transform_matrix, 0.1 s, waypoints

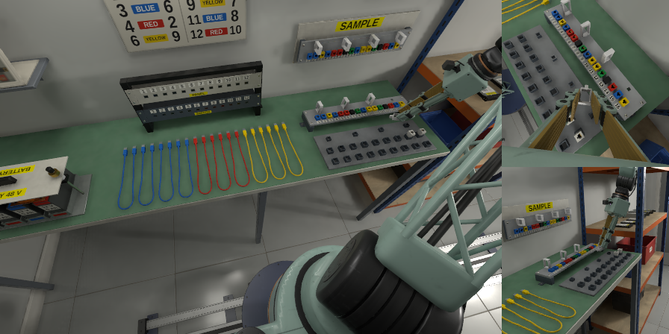R 575 -560 942, 25 31 -92, 74 -67 -2, 31. Base. Camera 48 195 1579, 53 -12 -84, -22 -98 0
matrix: 0.620 0.743 0.251 0.575 0.675 -0.669 0.312 -0.560 0.400 -0.025 -0.916 0.942; gripper: 0.031
base: 0.000 0.000 0.000

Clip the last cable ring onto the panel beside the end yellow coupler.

matrix: 0.607 0.774 0.181 0.583 0.728 -0.633 0.264 -0.562 0.319 -0.028 -0.947 0.945; gripper: 0.023
base: 0.000 0.000 -0.001
